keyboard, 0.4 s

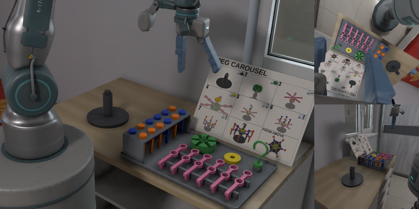R 91 450 1171, 0 100 0, -90 0 43, 90. Base. Camera 835, 2 44 90, 100 -3 0

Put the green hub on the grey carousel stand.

> d5 w11 e1 x24
